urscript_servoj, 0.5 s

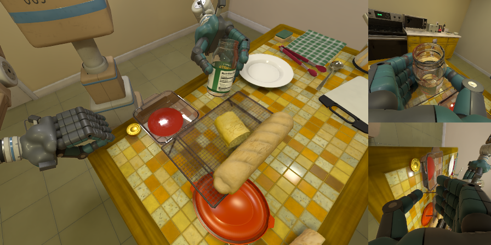R joints 45 3 55 68 -99 -86, 564 57 144, -24 83 -51, -15 48 86, 34, tips 0 -32 180, 43 28 184, 14 28 184, -14 28 184, -43 28 184. L joints -26 77 117 -48 -13 -141, 526 472 260, 97 -14 -20, -11 -98 16, 67, tips 0 48 180, 43 -45 184, 14 -45 184, -14 -45 184, -43 -45 184. Torso joints 580. Camera 911 241 588, -56 14 -81, 30 95 -4
servoj([0.7897, 0.0572, 0.9667, 1.1789, -1.7208, -1.5077]) # right
rq_move(200) # right
set_thumb([0.000, -0.032, 0.180]) # right
set_index([0.043, 0.028, 0.184]) # right
set_middle([0.014, 0.028, 0.184]) # right
set_ring([-0.014, 0.028, 0.184]) # right
set_little([-0.043, 0.028, 0.184]) # right
servoj([-0.4502, 1.3395, 2.0461, -0.8455, -0.2194, -2.4644]) # left
rq_move(146) # left
set_thumb([0.000, 0.048, 0.180]) # left
set_index([0.043, -0.045, 0.184]) # left
set_middle([0.014, -0.045, 0.184]) # left
set_ring([-0.014, -0.045, 0.184]) # left
set_little([-0.043, -0.045, 0.184]) # left
set_torso([0.580])

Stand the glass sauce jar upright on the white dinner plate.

servoj([0.7904, 0.0578, 0.9650, 1.1791, -1.7206, -1.5088]) # right
set_middle([0.014, 0.028, 0.183]) # right
set_ring([-0.014, 0.028, 0.183]) # right
set_little([-0.043, 0.028, 0.183]) # right
servoj([-0.5951, 1.4114, 1.9883, -0.7690, -0.4118, -2.4264]) # left
rq_move(170) # left
set_thumb([0.000, 0.029, 0.177]) # left
set_index([0.043, -0.036, 0.183]) # left
set_middle([0.014, -0.035, 0.182]) # left
set_ring([-0.014, -0.035, 0.182]) # left
set_little([-0.043, -0.035, 0.182]) # left
